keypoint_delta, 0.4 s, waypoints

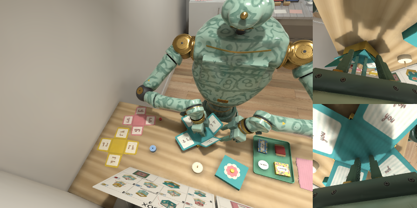R 136 812 415, 26 96 -11, 36 1 93, 22. L 221 783 384, -55 81 19, -34 -1 -94, 54. Base. Camera 859, -11 78 61, 99 14 0

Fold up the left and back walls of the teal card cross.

R501502500503501505500501496 L457486516504504496508504504 B500500500
